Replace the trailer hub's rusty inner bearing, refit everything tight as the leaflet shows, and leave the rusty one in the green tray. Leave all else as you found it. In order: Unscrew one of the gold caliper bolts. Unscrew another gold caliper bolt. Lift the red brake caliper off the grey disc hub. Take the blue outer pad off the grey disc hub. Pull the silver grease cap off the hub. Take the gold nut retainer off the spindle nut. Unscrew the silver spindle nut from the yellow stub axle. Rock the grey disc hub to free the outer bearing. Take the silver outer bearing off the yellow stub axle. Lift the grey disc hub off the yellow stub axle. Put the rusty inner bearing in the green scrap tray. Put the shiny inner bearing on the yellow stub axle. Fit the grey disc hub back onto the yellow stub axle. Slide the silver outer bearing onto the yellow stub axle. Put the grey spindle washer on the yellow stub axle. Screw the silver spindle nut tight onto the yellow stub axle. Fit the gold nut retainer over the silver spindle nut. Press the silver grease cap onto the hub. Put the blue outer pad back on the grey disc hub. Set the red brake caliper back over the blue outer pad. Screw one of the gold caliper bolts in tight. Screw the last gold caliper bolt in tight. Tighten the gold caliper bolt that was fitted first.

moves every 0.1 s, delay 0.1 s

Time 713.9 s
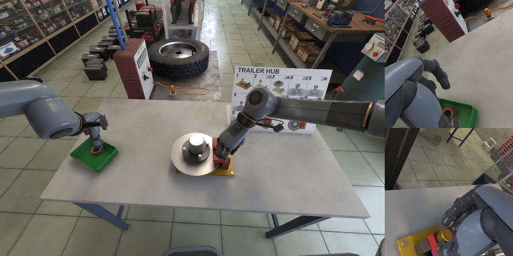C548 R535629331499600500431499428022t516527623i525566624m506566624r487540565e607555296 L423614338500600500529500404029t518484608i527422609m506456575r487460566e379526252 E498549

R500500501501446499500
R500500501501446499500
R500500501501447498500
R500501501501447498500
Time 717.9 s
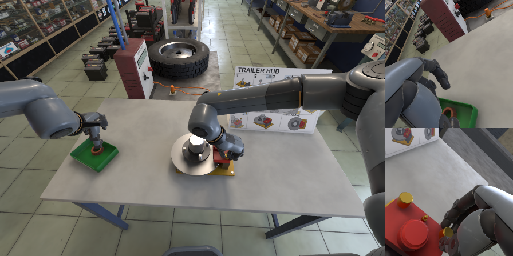C548 R534630332501600500598500481010t516534623i525561624m506561624r486542556e583547312 L423614338500600500529500404029t518484608i527422609m506456575r487460566e380527252 E498549

R501502501500552500500e505513499
R502502501499553500500
R502502501499552500500
R501502500500553500500
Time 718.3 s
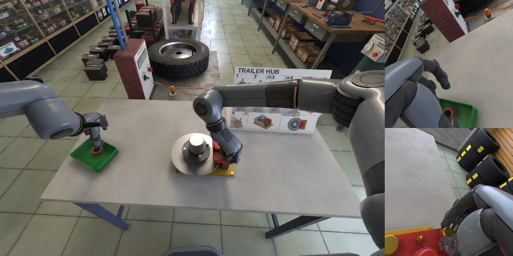C548 R534631332501600500556499417010t516534623i525562624m506561624r486542556e587554310 L423615338500600500529500404029t518484608i527422609m506456575r487460566e380527252 E498549

R501501500500553500500
R501501499500552501500
R501501499500552501500
R501501499500552500500
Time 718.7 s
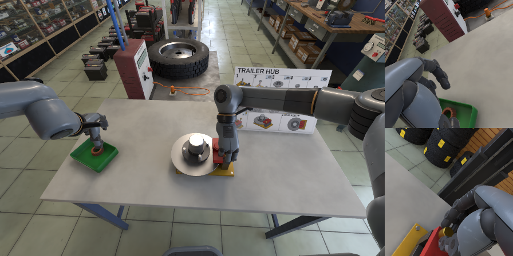C548 R534631332500600500481500402010t516534623i525562624m506561624r486542556e599557302 L423615338500600500529500404029t518484608i527422609m506456575r487460566e379526252 E498549

R500501499500553500500
R500501498500553501500
R500501498500552501500
R499500498500552500500
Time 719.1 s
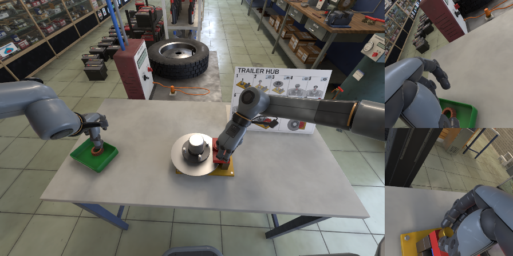C548 R535631331500600500417500444010t516534623i525562624m506561624r486542556e613555289 L423615338500600500529500404029t518484608i527422609m506456575r487460566e379526252 E498549

R499500498500552501500
R498500498500551501500
R498499498500545501500t503515495i499493498m500493497
R498499499500527502500t501504499i500498499m500498499
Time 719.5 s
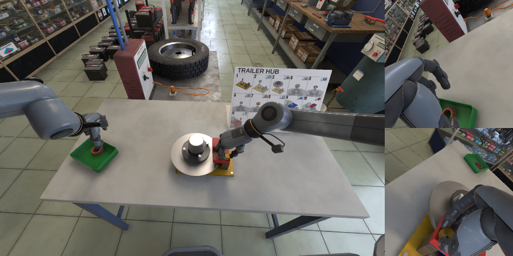C548 R535632331501600500402501517010t516534623i525562624m506561624r486542556e620548277 L423615338500600500529500404029t518484608i527422609m506456575r487460566e379527252 E498549

R498499499500511501500t500499500i500501500m500501500
Rt500499500i500502500m500502500
Rt501499500i500502500m500502500
Rt501499500i500503500m500502500
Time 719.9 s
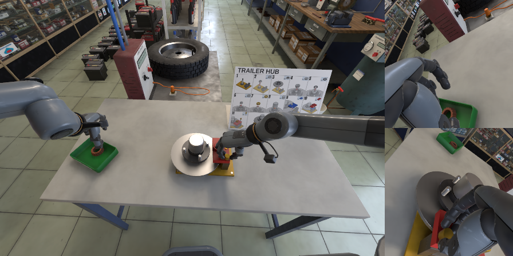C548 R534631331500600500406500534015t515531623i525563624m506563624r486542556e621547276 L423615338500600500529500404029t518484608i527422609m506456575r487460566e379526252 E498549

Ri500501500m500502500
R500500500500498500500t500499499
R501500501500482500500
R501499501500464500500
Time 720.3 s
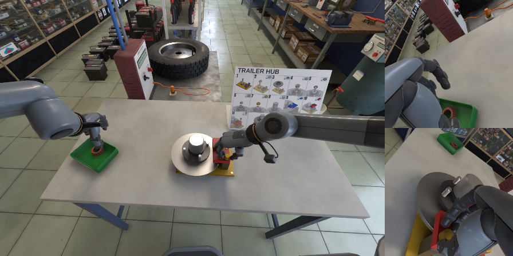C548 R534631331500600500404500529018t516530623i525565624m506565624r486542556e621548277 L423615338500600500529500404029t518484608i527422609m506456575r487460566e380526252 E498549

R501498502500454500500t500498500r500499504
R500498502500450500500t500498501i500501501m500501501r500498506
R500499502500449500500t501498501r500498506
R500499502500448500500i500501501r500499506
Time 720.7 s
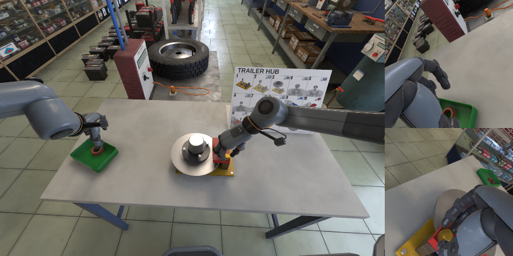C548 R534630331499600500408499460021t516528623i525565625m506565624r487541561e613556288 L423615338500600500529500404029t518484608i527422609m506456575r487460566e379526252 E498549

R500500502501448499500i500501500m500501500
R500501502501448499500r500500503
R500500501500448499500
R500500501501448499500e465495527
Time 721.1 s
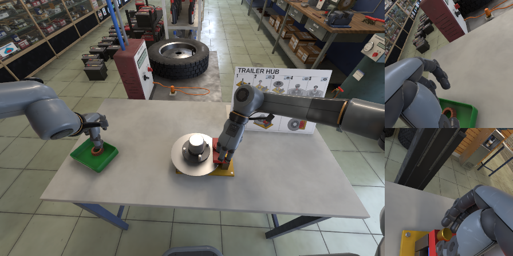C548 R535630332498600500463499407023t517527623i525566625m506566625r487540566e600559301 L423615338500600500529500404029t518484608i527422609m506456575r487460566e380526252 E498549

R499500501501448499500
R499500501501448499500
R500500501501448499500
R500500501502448499500
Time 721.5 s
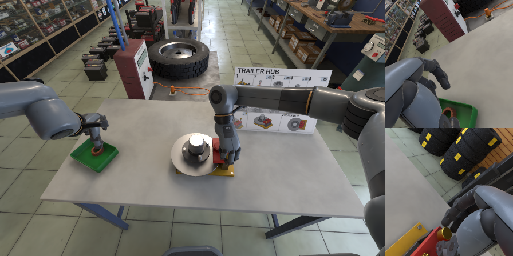C548 R534630332498600499540500408023t517527623i525566625m506567625r487540566e588556309 L423615338500600500529500404029t518484608i527422609m506456575r487460566e380526252 E498549

R500500501502448499500
R500500500502448499500
R500499500502448499500
R500499500501448500500
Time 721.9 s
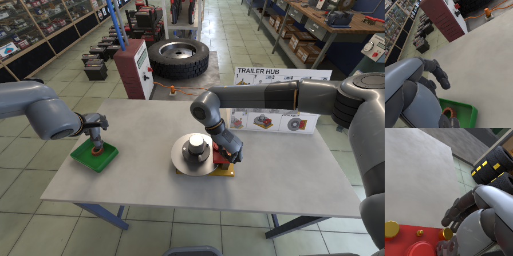C548 R534630332500600500593500464023t517527623i525566625m506567625r487540566e584549311 L423615338500600500529500404029t518484608i527422609m506456575r487460566e380526252 E498549

R500500500501448500500
R501500499501448500500
R500499499500448500500
R500499499500449501500
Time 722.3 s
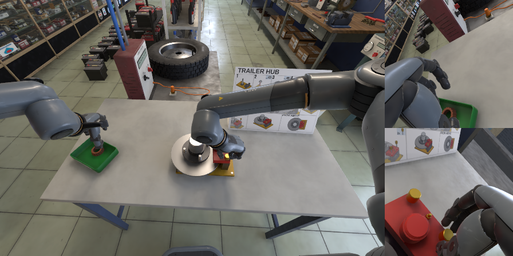C548 R534630332500600500591500541023t517527623i525566625m506567625r487540566e589541308 L423615338500600500529500404029t518484608i527422609m506456575r487460566e380526252 E498549

R500499498501449501500
R501499498501449501500
R501500498501449501500
R501501499501449501500
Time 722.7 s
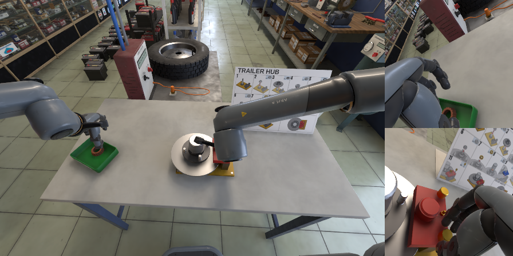C548 R535630332500600500536500593023t517527623i525566625m506567625r487540566e602533297 L423615338500600500529500404029t518484608i527422609m506456575r487460566e380526252 E498549

R501502499500449501500
R501503500500449501500t500501500i500498500m500499500
R501502501501463502500t500505500i499494500m500495500e511490479
R500499502501482502500
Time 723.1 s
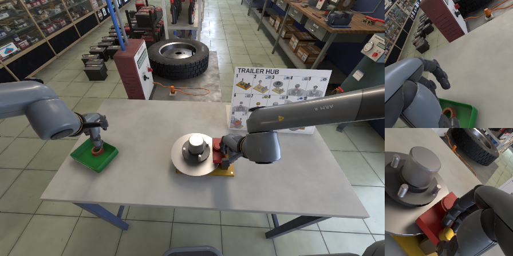C548 R535632332501600500462500592022t517527623i525565625m506566625r487540566e611529285 L423615338500600500529500404029t518484608i527422609m506456575r487460566e379527252 E498549

Rt500504500i499494500m500495500
Ri500499500m500495500
Ri500498499m500499499
R501500500500500500500t501512497i499493498m500496498r500500499
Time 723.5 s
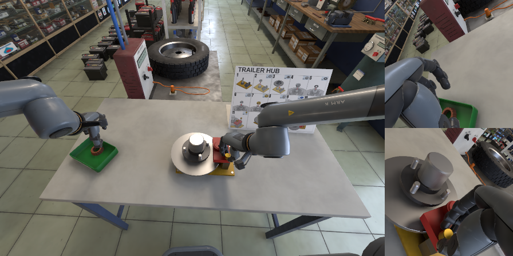C548 R535630332500600500454500589014t517530624i525561625m506561625r487540566e612527284 L423614338500600500529500404029t518484608i527422609m506456575r487460566e380526252 E498549

Rt502520494i499489497m500492496r500500497
hold
R500501500499516500500t502519493i499488496m500490496r500500497
R500501500499539499500t502520493r500500497
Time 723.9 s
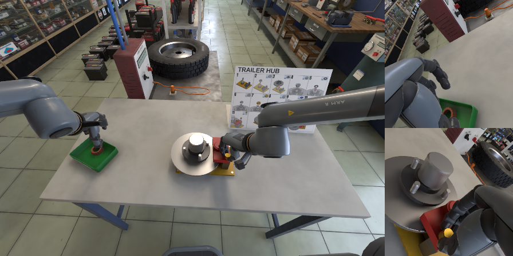C548 R535630332500600500456500590011t517532624i525560625m506560624r487540564e611528285 L423614338500600500529500404029t518484608i527422609m506456575r487460566e380526252 E498549

R500501501499551499500t503522492i499487495m500490496r500500497e480514531
R500501501499555499500t503524491i499486495m500488495r500500497
R500502501499555499500t503526490i499485495r500500497
R501502501500555499500e462518534
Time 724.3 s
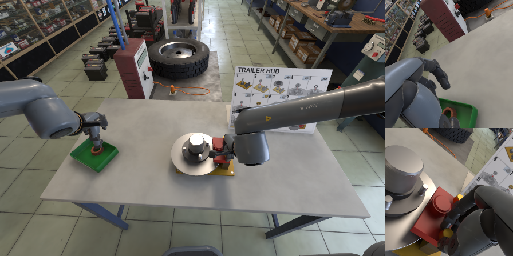C548 R535631332500600500530500595010t516532624i525559625m506560624r487540560e601535299 L423614338500600500529500404029t518484608i527422609m506456575r487460566e380526252 E498549

R501502501500555499500t504526490i499486495r500501498
R501502501499555499500
R500502501498555499500
R500502501499555499500r500502499
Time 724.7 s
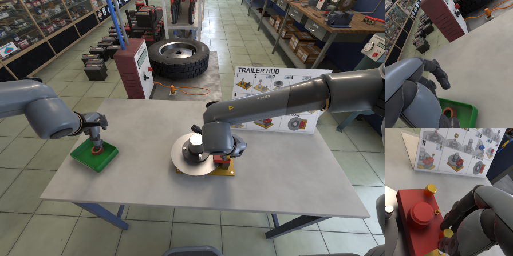C548 R535630332500600500590500543010t516532624i525559625m506559624r487541557e588544309 L423614338500600500529500404029t518484608i527422609m506456575r487460566e380526252 E498549

R500502501499555499500e482513509
R500502501499555500500e489506505
R500502500499555500500e493505503
R500502501499555500500
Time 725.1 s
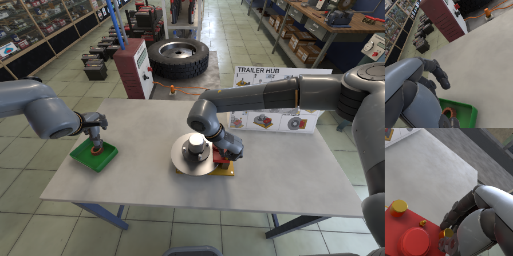C548 R534630332500600500593500462010t516532623i525559625m506560625r486543556e583548312 L423614338500600500529500404029t518484608i527422609m506456575r487460566e380526252 E498549

R500502501500555500500
R500502500500555500500
R500502500500555501500
R500502500500555501500
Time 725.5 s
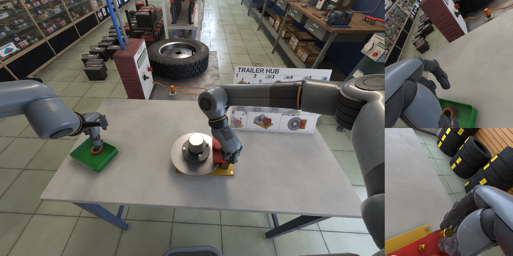C548 R534631332501600500535500406010t516533623i525559625m506560625r486543556e590554308 L423614338500600500529500404029t518484608i527422609m506456575r487460566e379527252 E498549

R500502500500555500500
R500501500500555500500
R500501500500555501500
R500501500500555501500
